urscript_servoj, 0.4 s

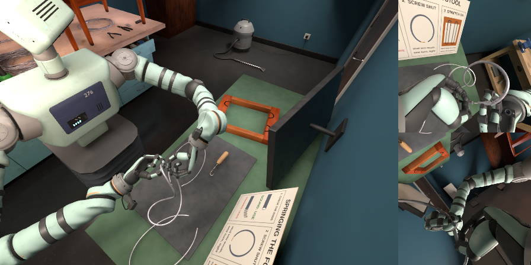R joints 52 53 -57 119 -109 -18 91, 475 1 354, 82 51 27, -56 82 13, 0, tips 15 32 91, 16 43 92, 6 38 52. L joints 67 40 -40 86 -99 93 -132, 473 6 316, -66 -72 -22, -57 29 77, 0, tips 11 -33 90, 17 -41 91, 5 -36 57. Torso joints 263. Base. Camera 720 -182 834, -37 54 -76, 82 58 1
servoj([0.9112, 0.9326, -1.0036, 2.0743, -1.8974, -0.3106, 1.5812]) # right
rq_move(255) # right
set_thumb([0.015, 0.032, 0.091]) # right
set_index([0.016, 0.043, 0.092]) # right
set_middle([0.006, 0.038, 0.052]) # right
servoj([1.1680, 0.6924, -0.7036, 1.5018, -1.7217, 1.6174, -2.2971]) # left
rq_move(255) # left
set_thumb([0.011, -0.033, 0.090]) # left
set_index([0.017, -0.041, 0.091]) # left
set_middle([0.005, -0.036, 0.057]) # left
set_torso([0.263])
set_base([0.000, 0.000, 0.0000])

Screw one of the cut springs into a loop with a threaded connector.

servoj([0.9135, 0.9328, -1.0147, 2.0674, -1.9040, -0.3230, 1.5897]) # right
rq_move(254) # right
set_thumb([0.014, 0.042, 0.087]) # right
set_index([0.019, 0.029, 0.080]) # right
rq_move(253) # left
set_thumb([0.015, -0.037, 0.088]) # left
set_index([0.017, -0.037, 0.088]) # left
set_base([0.000, 0.000, 0.0001])
